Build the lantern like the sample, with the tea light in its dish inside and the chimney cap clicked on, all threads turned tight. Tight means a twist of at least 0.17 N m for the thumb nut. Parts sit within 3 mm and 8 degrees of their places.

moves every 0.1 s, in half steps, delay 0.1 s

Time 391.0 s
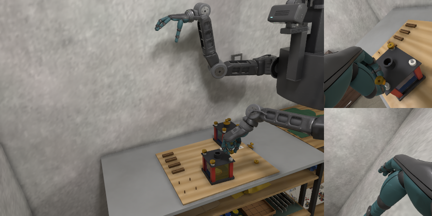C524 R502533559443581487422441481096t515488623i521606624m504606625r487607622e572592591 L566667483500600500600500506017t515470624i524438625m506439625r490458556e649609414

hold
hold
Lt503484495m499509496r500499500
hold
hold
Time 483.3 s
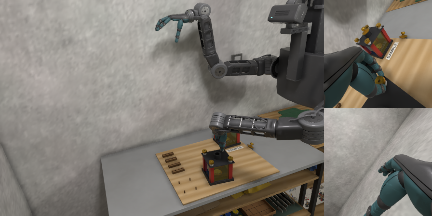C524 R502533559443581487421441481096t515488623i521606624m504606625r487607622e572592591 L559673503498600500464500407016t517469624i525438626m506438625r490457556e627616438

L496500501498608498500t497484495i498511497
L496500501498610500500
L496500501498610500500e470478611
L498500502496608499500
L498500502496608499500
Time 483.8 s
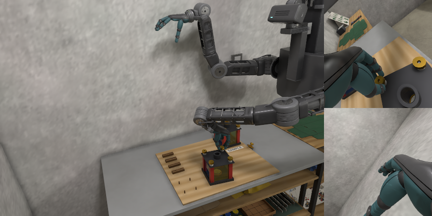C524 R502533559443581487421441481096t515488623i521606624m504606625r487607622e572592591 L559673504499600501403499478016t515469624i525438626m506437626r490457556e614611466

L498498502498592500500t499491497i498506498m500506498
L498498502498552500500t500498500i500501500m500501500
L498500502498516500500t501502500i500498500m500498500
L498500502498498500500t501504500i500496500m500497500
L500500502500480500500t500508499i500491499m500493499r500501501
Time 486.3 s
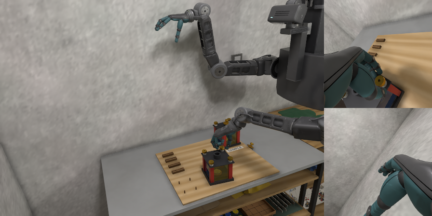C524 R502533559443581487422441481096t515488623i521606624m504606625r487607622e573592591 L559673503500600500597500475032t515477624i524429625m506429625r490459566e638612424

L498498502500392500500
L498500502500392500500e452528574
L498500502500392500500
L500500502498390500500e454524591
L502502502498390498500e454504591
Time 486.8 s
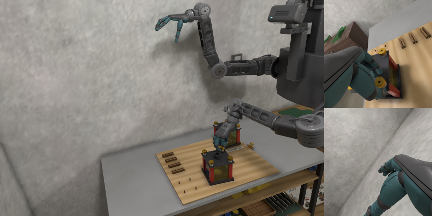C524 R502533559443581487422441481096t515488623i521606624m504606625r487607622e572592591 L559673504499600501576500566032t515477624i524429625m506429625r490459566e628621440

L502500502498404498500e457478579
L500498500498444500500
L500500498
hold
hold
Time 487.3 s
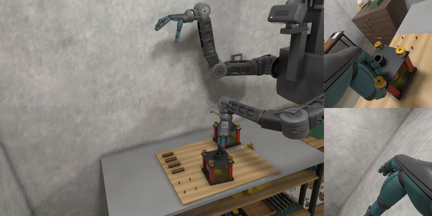C524 R502533559443581487421441481096t515488623i521606624m504606625r487607622e572592591 L559673504499600500530500595032t515477624i524429625m506429625r490459566e620619455

Le496488499
Lt500496500i500504500m500505500
hold
Lt500496500i500504500
Lt500496500i500504500m500505500
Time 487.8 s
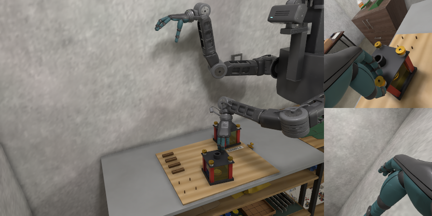C524 R502533559443581487422441481096t515488623i521606624m504606625r487607622e572592591 L559673504500600500531501595025t515474624i524433625m506434625r490459566e619618454

Lt500496500i500504500m500505500
Lt500496500i500504500m500505500
Lt500501500i500505500m500499500
Lt500499500i499500500m500501500
Lt500493498i499502499m500505498r500500499
Lt501487496i499504498m499508497r500500497
L500500502500506500500i499506498e499484494
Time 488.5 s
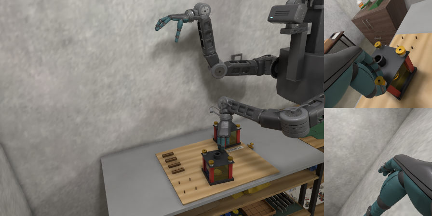C524 R502533559443581487422441481096t515488623i521606624m504606625r487607622e572592591 L559673504500600500531500595019t515470624i523437625m507437626r490459565e619618454

L500500500500542500500r500500497e502456466
L500500498500582500500t501490497r500500497
L500500498500604498500
L500500500500608498500t500489497r500500497
L500500500500608500500t499487497i500506499r500500497
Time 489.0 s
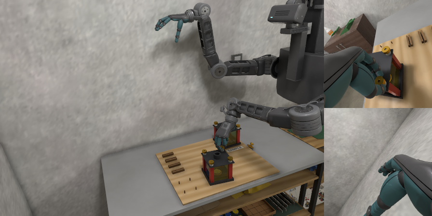C524 R502533559443581487422441481096t515488623i521606624m504606625r487607622e572592591 L559673504500600499579500562017t516470624i523437625m506438625r490459561e622610443

L500500498500608500500t499489497i500505499e550478424
L500500498500608500500t499488497r500499497
L500500498500606498500t499486496i499506498m500507498e541476449
L500502498500592498500t499485495i499507497m500508497
L498502498502578500500t499484495i498508497r500499499e514474482
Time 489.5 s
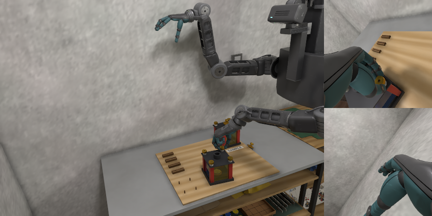C524 R502532559443581487422441481096t515488623i521606624m504606625r487607622e572592591 L560673504500600498596499471017t516469624i524437625m506438625r490458557e634605426

L498502498502570500500
L498500498500568500500
L498500500500566500500
L496500499500566498500
L496500499498570498500e491564519
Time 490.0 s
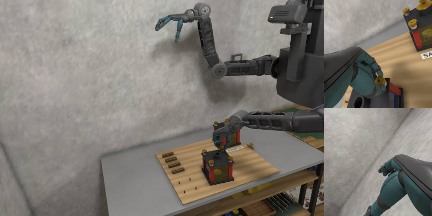C524 R502533559443581487422441481096t515488623i521606624m504606625r487607622e573592591 L560673504499600499560500420017t516469624i523437625m506438625r490457556e636601424

L496500499498578500500e488590533
L496502499500586498500
L496502499500596498500
L496500499498606498500
L496500501498610498500t498485495
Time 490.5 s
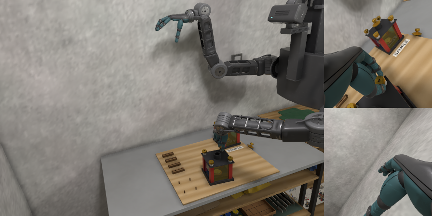C524 R502533559443581487421441481096t515488623i521606624m504606625r487607622e573592591 L559673503498600499487499401017t516469624i523437625m506438625r490457556e631616433

L498502502498610498500e440480607
L498500502498608500500
L498500502498608500500
L498500502496610498500t497486496e467476615
L498500502496610498500
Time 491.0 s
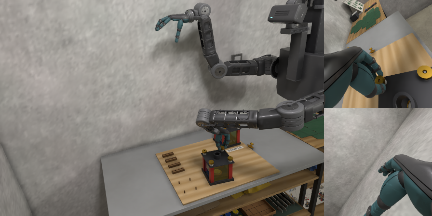C524 R502533559443581487421441481096t515488623i521606624m504606625r487607622e572592591 L559673504498600501411499455016t516468624i523436625m506438625r490457556e617613459

L500500502496610499500
L500500502496598499500t498490497i499507498m500507497
L500500502496560499500t500497499i500502499m500502499
Lt501501500i500498500m500499500
L500500500498500500500t501503500i500496500m500497500
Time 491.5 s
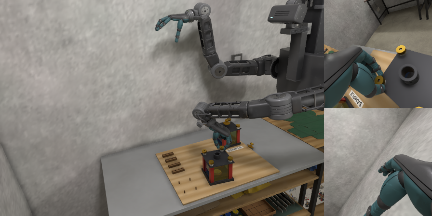C524 R502533559443581487422441481096t515488623i521606624m504606625r487607622e573592591 L559673504499600501404499529018t515469624i524436625m506436625r490457556e613609475

L500500500500486500500t500505500i500494500m500494500
L500500500500450500500t500507500i500494500m500493500r500502505
L500500500500414500500t500505500i500497500m501495500r500503506
L500502498500396500500m501499500r500502508e512516439
L500500498502392500500
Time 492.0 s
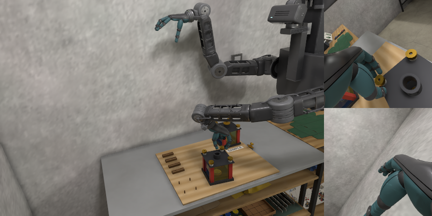C524 R502533559443581487422441481096t515488623i521606624m504606625r487607622e573592591 L559673504498600500401498486032t515476624i524429625m506429625r490460561e613611472

L502500498502392500500r500500504
L502500498502392500500e538520390
L502500500502392500500
L502500500504392501500
L502500500504392501500e561510401
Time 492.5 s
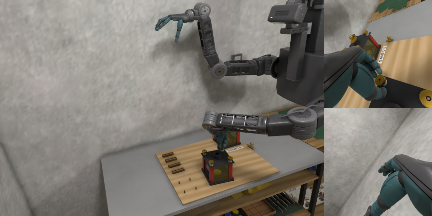C524 R502533559443581487422441481096t515488623i521606624m504606625r487607622e572592591 L559673504499600498456498410032t515476624i524429625m506430625r490460566e622615447

L502500500502394502500
L502500500502402502500
L504500501502410502500e541480445
L504498502502416500500
L502498502502422500500
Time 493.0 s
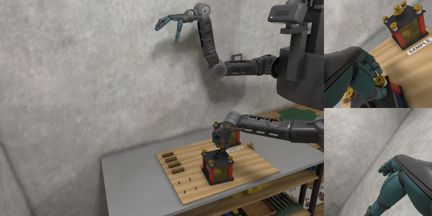C524 R502533559443581487421441481096t515488623i521606624m504606625r487607622e572592591 L559673503499600498543499410032t515476624i524429625m506430625r490460566e636615427

L502500502502426500500e514492484
L502502502502424500500
L502502500502420500500
L500500500502418500500
L498498502500408500500
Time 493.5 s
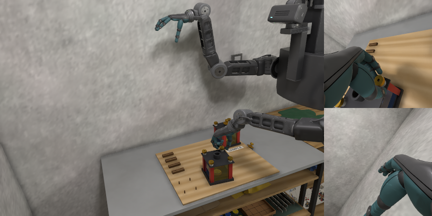C524 R502533559443581487422441481096t515488623i521606624m504606625r487607622e572592591 L560673503500600499591499458032t515476624i524429625m506430625r490460566e639613423

L498500502500398500500
L498500504500392502500e456526561
L500500502500392502500
L500498502500392502500
L500500502500390500500e454526593
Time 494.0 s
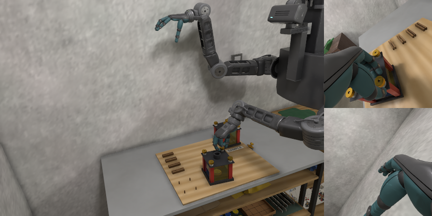C524 R502533559443581487422441481096t515488623i521606624m504606625r487607622e572592591 L559673504500600500588500547032t515476624i524429625m506430625r490460566e630620435

L500502502500390498500e452498591
L500500500498398498500e453468581
L500498498498436500500
L500498500498476500500e487486521
hold
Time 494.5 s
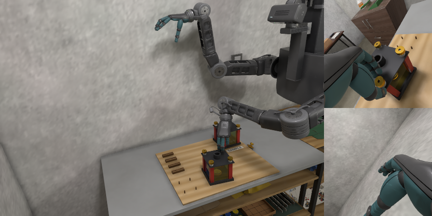C524 R502532559443581487422441481096t515488623i521606624m504606625r487607622e572592591 L559673504499600500529500596032t515476624i524429625m506430625r490460566e620619454

hold
L498500500e498492500
L498502500t500496501i500503501m500505500e498488498
L498500500e498490500
Lt500496500i500504500m500505500
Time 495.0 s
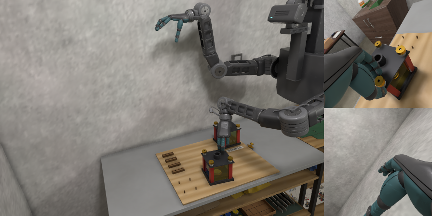C524 R502533559443581487422441481096t515488623i521606624m504606625r487607622e572592591 L559673504500600500529500596029t515475625i524431626m506432625r490460566e619617455

Lt500494500i500506500m500505500
Li500506500m500505500
Lt499495500i500505500m500500499
Lt499501499i500506499
Lt500494498i500503499m500504498
Lt501488496i499505498m499508498r500499498
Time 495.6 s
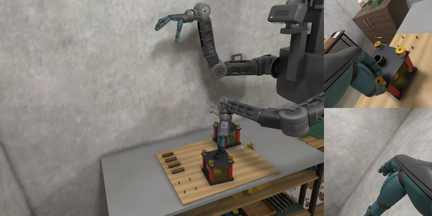C524 R502533559443581487422441481096t515488623i521606624m504606625r487607622e572592591 L559673504500600500529500596020t515471625i524438626m507435625r490460566e619617455

Lt501488497r500500497
L500500502500506500500t501487496i499506498
L500500500500542500500t501487497m500507498r500500497e505462464
L500500498500582500500r500500497
L500500498500604500500
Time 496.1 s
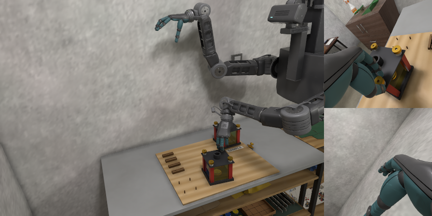C524 R502533559443581487422441481096t515488623i521606624m504606625r487607622e572592591 L559673504500600500548500588017t515469624i524438625m506437625r490460562e619614452

L500502498500608498500t501485496r500500497
L500502498500608500500t501483495i498507498m500507497
L500500498500608500500t501482494i498508498m500508497r500499497e550478422
L500500498500608500500t500481494
L500502498500606500500e543476445
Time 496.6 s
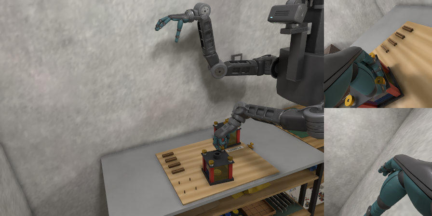C524 R502533559443581487422441481096t515488623i521606624m504606625r487607622e572592591 L559673504500600499599500510017t517469624i523438625m506437625r490459558e629607432

L498502498500594500500i499509497r500499499
L499502496500580498500
L498502498502574498500
L496502498502570500500r499499499
L496500498502566500500
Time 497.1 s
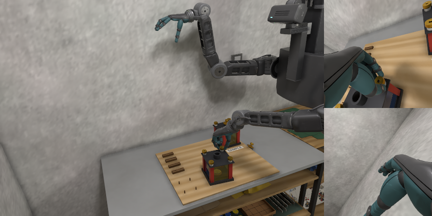C524 R502533559443581487422441481096t515488623i521606624m504606625r487607622e572592591 L559673504500600499578500437016t516469624i524438625m506437625r490458557e636601424

L496500498500564500500
L494500499500572500500e494564517
L494500499500580500500e486582532
L494502499500588500500
L494502499498596500500
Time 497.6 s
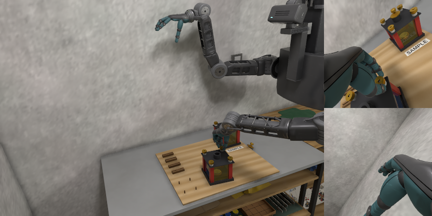C524 R502533559443581487421441481096t515488623i521606624m504606625r487607622e572592591 L559673504499600499523500403016t517469625i524438625m506438625r489457556e635612427

L494500499498604498500t498482494
L494500499500608498500
L496500501500610498500e439482609
L496500501498610500500
L496500501498610500500
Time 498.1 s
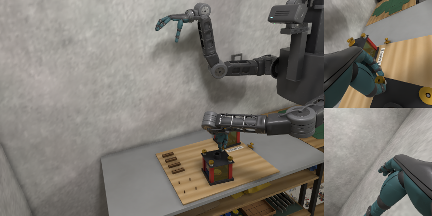C524 R502533559443581487421441481096t515488623i521606624m504606625r487607622e572592591 L559673503499600500435499424016t517468624i524437626m506437626r489457556e621615448

L498500502498608498500
L498500502498608500500
L500500502498610500500
L500500502498596500500t498489497i498507498m500506498
L500500502496556499500t499497500i500502500m500501500
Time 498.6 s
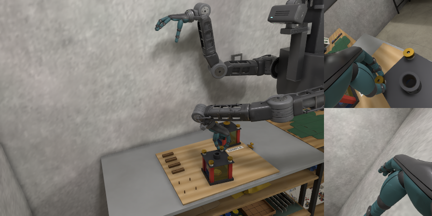C524 R502533559443581487422441481096t515488623i521606624m504606625r487607622e572592591 L559673504499600501401499511016t517468624i524437626m506437626r489457556e613610473

L500500500498518500500t499502500i500499500m500498500
Lt498504500i500496500m500496500
L500500502500486500500t498507499i500493499m500494499r500500501e498496502
L500500502500450500500t498507499i500493499m501493499r500501505
L500500500500418500500t498505500i500496500m501496500r501503506
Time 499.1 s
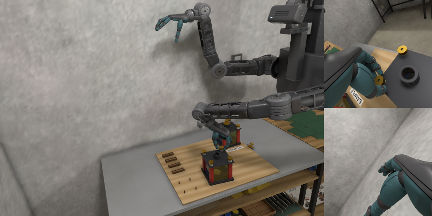C524 R502533559443581487422441481096t515488623i521606624m504606625r487607622e572592591 L558673504499600500402499518027t517474624i524432625m506431625r489457556e613609476

L501502496500404500500m500499500r501502507
L501500496502414500500m500501500r501501505e513512427
L502498498502448498500r500500504
Lt500499500
L499500504
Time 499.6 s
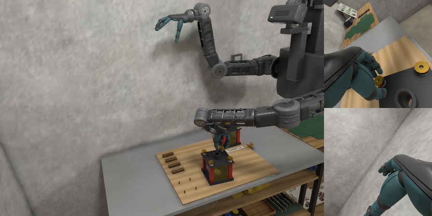C524 R502533559443581486422441481096t515488623i521606624m504606625r487607622e572592591 L559673503500600500411500455033t515477624i524429626m506429625r490460565e615612464

hold
hold
hold
L498500500t500495500i499506500m500505500
hold
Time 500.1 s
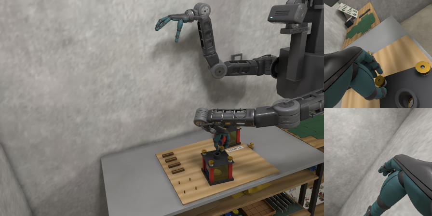C524 R502533559443581487422441481096t515488623i521606624m504606625r487607622e572592591 L559673504500600500411500455032t515476624i524429626m506429625r490460566e615612464

Lt500495500i500506500m500505500
Lt500496500i500506500m500505500
L500500500t500496500i500501500m500505500
Lt500496500m500505500
Lt500494498i499506498m500503498
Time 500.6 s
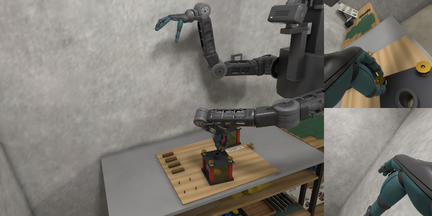C524 R502533559443581487422441481096t515488623i521606624m504606625r487607622e573592591 L559673504500600500411500455020t515470625i524435626m506436626r490460566e615612464

Lt501485495i498512497m500507497r500500497
L500500500500512500500t501481493i498514496m499509495
L500500500500548502500r500500497
L500500500498584502500t501479493i498514496m500510496r500500497
L500500500498600500500t501477491i498516495m500510496
L498500500498590498500t501474490i498517494m500511496r500500497
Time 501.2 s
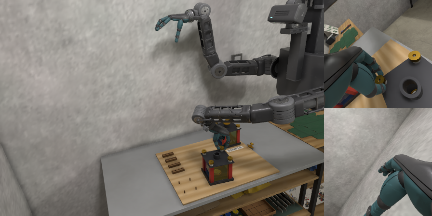C524 R502533559443581487422441481096t515488623i521606624m504606625r487607622e573592591 L559673504499600500400499495016t517468624i524436626m506438624r490460561e614611471

L498500498500554500500r500499497e493486519
Lt497475490i497517494
Li496518494r500499498
hold
Lt497483494i498512496m501506497
L498500498500498500500t499496499i500503499m500502499
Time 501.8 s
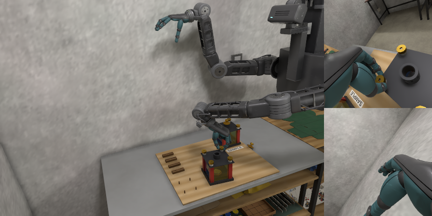C524 R502533559443581487421441481096t515488623i521606624m504606625r487607622e573592591 L559673504500600500404499527015t520468624i524436626m505440624r490459557e613609477

L498500498500496500500t500502500i501499500m500499500r500500501
Lt500504500i501497500m500497500
L499500496500486502500t499507500i500493499m500493500r500501502
L498500498500450502500t497508500i499493499m501491500r500501504
L498500498500420500500t496505500i499496499m501492500r500501505
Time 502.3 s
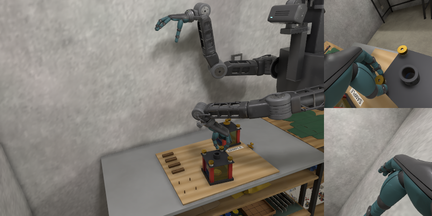C524 R502533559443581487422441481096t515488623i521606624m504606625r487607622e572592591 L558673504499600500402499519026t520473624i525431626m505434625r490459559e613609476

L500502498502406498500i499500500m501496501r500500505
L500500500502416500500m501500500r500500504e513512433
L502500500500450500500t499500500i500501500m500501500
L500498500500482500500m500501500
Lr500500501
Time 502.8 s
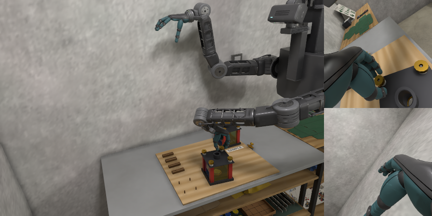C524 R502533559443581487422441481096t515488623i521606624m504606625r487607622e572592591 L559673504499600499410499457033t516477624i523429625m506429625r490460565e615612465

L500500500
hold
hold
hold
L502502500
hold
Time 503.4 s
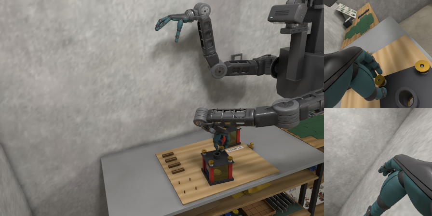C524 R502533559443581487422441481096t515488623i521606624m504606625r487607622e572592591 L558673504499600500410499457033t516477624i524429625m506429625r490460566e615612465

hold
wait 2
L498500500t499496500i500505500m500505500
hold
Lm500505500
Lt500497500i500505500m500505500
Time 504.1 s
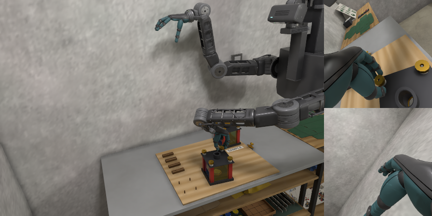C524 R502533559443581487422441481096t515488623i521606624m504606625r487607622e572592591 L558674504499600500410499457025t515474624i524433625m506434625r490460566e615613465

Lt500497500i500505500m500505500
Lt500497500i500500499m501500500
Lt500496501i500499500m500499500
hold
Lt500496500
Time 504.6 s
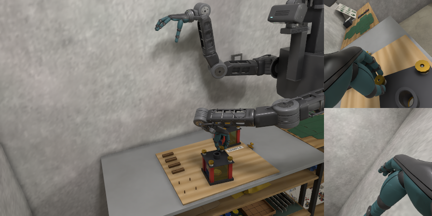C524 R502533559443581487422441481096t515488623i521606624m504606625r487607622e572592591 L558674504499600500410499457021t515470625i524434625m506435626r490460566e615613465

Lt500495498i499503499m500503499
Lt501485495i499509498m500509497r500500498
Lt503475491i498513496m500513495r500500497
L500498500500508500500t503472489i498514495m499514494
L500498500500542500500i498514495r500500497
L500498500500578500500m499514494r500500497
L500496500498596500500
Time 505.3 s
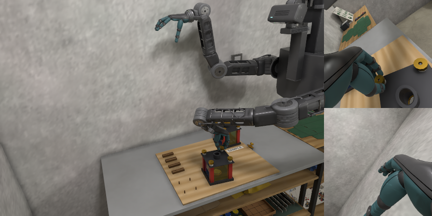C524 R502533559443581487422441481096t515488623i521606624m504606625r487607622e572592591 L558674504499600500405499468016t516467624i524436625m505437625r490460563e614612468

L500496498498594500500t498473488m501511495r500500497e493476539
L500496498498562498500
Lt495475489i497518494m501509496r500499497
hold
L498496498500500502500
